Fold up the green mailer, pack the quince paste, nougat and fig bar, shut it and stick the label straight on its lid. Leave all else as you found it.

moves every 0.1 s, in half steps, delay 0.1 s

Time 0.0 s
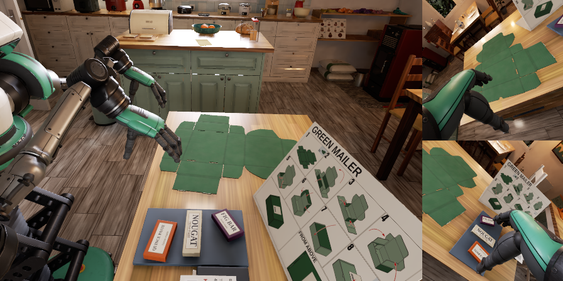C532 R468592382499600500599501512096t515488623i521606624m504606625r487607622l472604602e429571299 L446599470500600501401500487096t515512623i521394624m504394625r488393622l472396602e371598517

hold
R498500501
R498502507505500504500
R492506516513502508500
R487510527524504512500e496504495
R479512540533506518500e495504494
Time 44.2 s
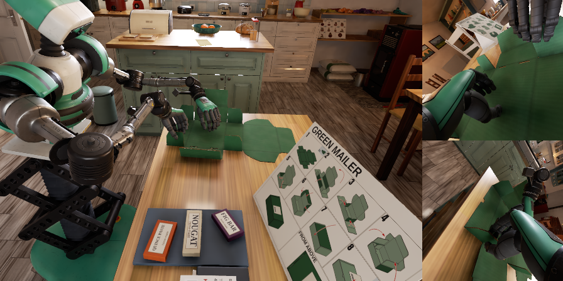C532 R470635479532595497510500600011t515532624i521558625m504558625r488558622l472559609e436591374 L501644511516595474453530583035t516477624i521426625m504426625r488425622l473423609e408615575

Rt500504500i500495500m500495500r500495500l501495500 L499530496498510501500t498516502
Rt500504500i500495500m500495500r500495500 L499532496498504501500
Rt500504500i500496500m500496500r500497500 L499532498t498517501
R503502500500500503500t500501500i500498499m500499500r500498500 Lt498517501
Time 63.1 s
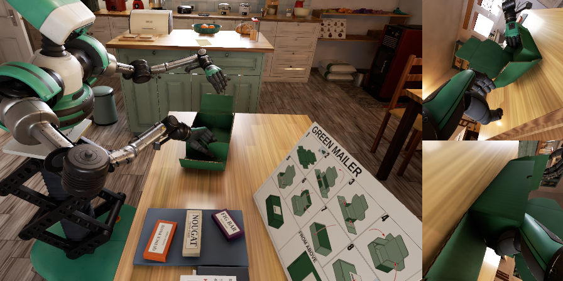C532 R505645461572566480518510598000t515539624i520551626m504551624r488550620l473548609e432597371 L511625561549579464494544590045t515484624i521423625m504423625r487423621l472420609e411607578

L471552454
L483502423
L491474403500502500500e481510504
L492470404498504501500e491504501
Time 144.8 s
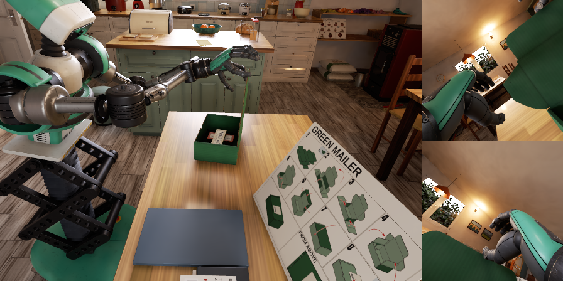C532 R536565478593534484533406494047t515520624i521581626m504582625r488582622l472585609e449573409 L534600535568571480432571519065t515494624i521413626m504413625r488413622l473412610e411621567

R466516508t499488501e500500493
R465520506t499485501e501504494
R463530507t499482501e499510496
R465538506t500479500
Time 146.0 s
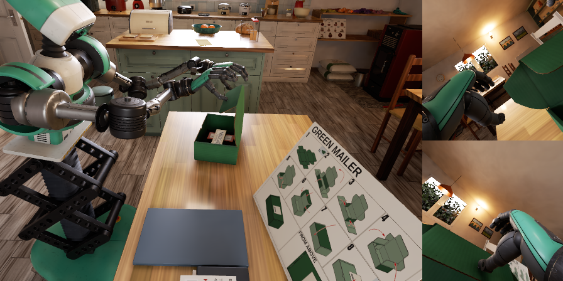C532 R521586481592536484536407494073t515494623i521581626m504582625r488582622l472585609e449581407 L534600535568571480432571519065t515494624i521413626m504413625r488413622l473412610e412621567

R519530496t500501500
R520532497500500507500t500505500
R519534496t500508500
R521528495500500500500t500509500
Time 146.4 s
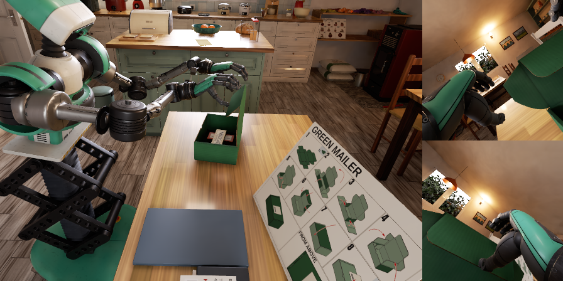C532 R524593480589543484542410493066t515501623i521581626m504582625r488582622l472585609e449584408 L534600535568571480432571519065t515494624i521413626m504413625r488413622l473412610e411621567

R522522496t500506500
R513516498t499498500i500506500m500505500r500505500l501502500
R469506505
R424496508t500495500e499496488
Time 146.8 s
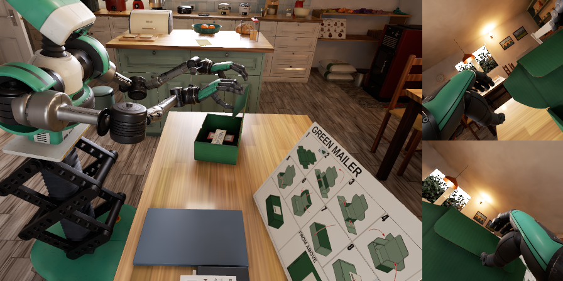C532 R523596481589543484542410493068t515504623i521586626m504586625r488586622l473587609e448586408 L534600535568571480432571519065t515494624i521413626m504413625r488413622l473412610e411621567

R403490486t500501501l500502500e498492467
R410490454501500502500t500503501l499502500e493492443
R429498423500498507500l499502500e485496415
R449500403501498512500t500502501e476492396
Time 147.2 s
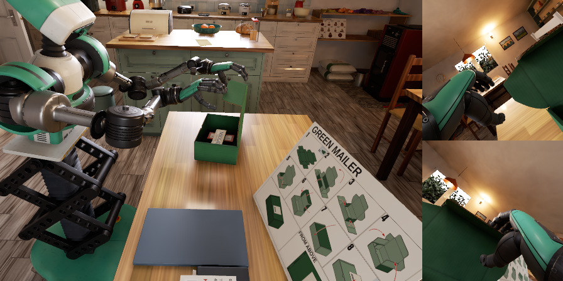C532 R507595473589544485543410493067t515505624i521587626m504587625r488587622l473589609e447584397 L534600535568571480432571519065t515494624i521413626m504413625r488413622l473412610e411621567

R464504393502498513500e466490389
R472504390502498513500e454490385
R479504389502496513500e441486385
R489506389502496513500e430486390 L502500499
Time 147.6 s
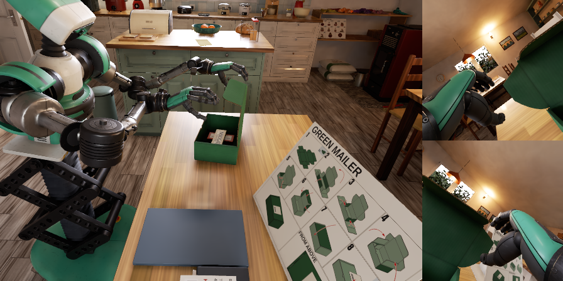C532 R501596451584552488552415493066t515506625i521587626m504587625r488587622l472589609e438582374 L534600535568571480432571519065t515494624i521413626m504413625r488413622l473412610e411621567

R507506391502498513500e424484399 L520500493
R529506397502498513500e426486418 L541498488
R561510421503496515500e449486450 L554500486
R588508448503496515500e480486480 L555500484
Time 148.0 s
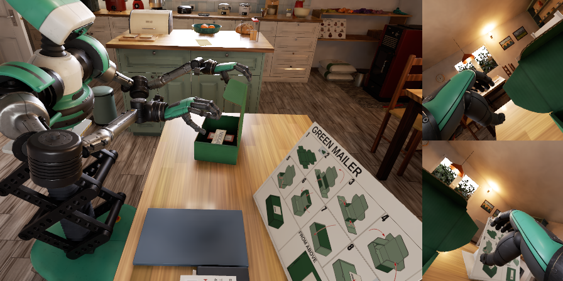C532 R506598431579561491560420493066t515506625i521587626m504587625r488587622l472589609e424579357 L541600533568571480432571519065t515494624i521413626m504413625r488413622l473412610e417619563

R603506479502496513500e513490511 L554502486
R609504497502496513500e534492530 L554502486
R612502508502496513500e543492543 L552498487497498500500
R605502508501496512500e543494545 L548502485
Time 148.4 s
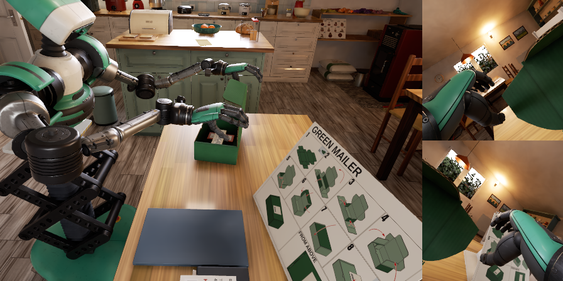C532 R528600429573569494568427493066t515506625i521587626m504587625r488587622l472589609e429577362 L552601530567571479431570519065t515494624i521413626m504413625r488413622l473412610e426615557

R568498508e529494533 L530494490
R525500504 L509500496
R501500504500500500500 L498498501
hold
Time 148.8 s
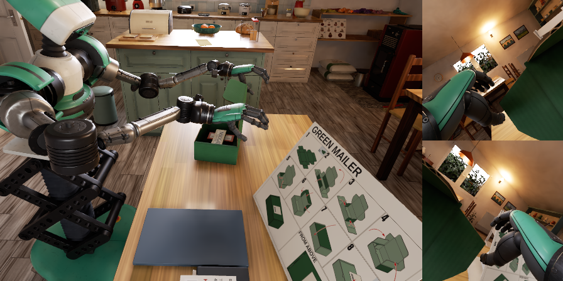C532 R537600429571571496570429494066t515506625i521587626m504587625r488587622l472589609e432577366 L556600528568571479432571518065t515494624i521413626m504413625r488413622l473412610e429613555

hold
R500500500
hold
R500498507 L500498493
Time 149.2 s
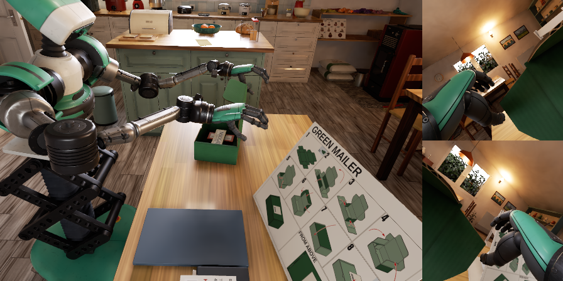C532 R537600429571571495570429494066t515506625i521587626m504587625r488587622l472589609e432577366 L556600528568571479432571518065t515494624i521413626m504413625r488413622l473412610e429613555

R503498520 L496498478
R500500527 L492498471
R490502524 L485500476
R483500520 L478500486
